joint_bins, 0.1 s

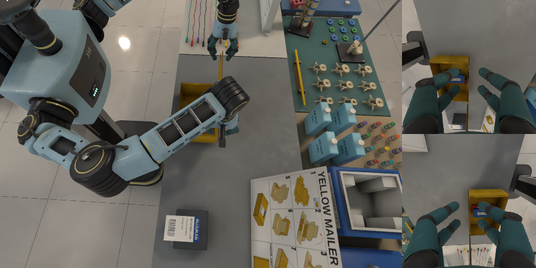R joints 115 30 -105 70 -62 91 39, 551 -152 222, -3 14 -99, -100 0 3, 32, tips 19 -25 131, 19 24 131, -19 24 131, -19 -24 131. L joints 116 29 -109 69 -60 90 38, 553 154 222, -3 -14 -99, 100 0 -3, 33, tips 19 24 132, 19 -25 131, -19 -24 131, -19 25 131. Torso joints 581. Base. Camera 514 -439 825, -3 39 -92, 100 6 -1

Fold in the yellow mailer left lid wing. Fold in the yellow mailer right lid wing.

126 130 127 131 126 125 129 53 128 130 128 128 126 128 128 126 128 128 130 128 126 129 127 131 126 125 129 52 128 126 128 128 130 128 128 130 128 128 126 128 128 128 128 128
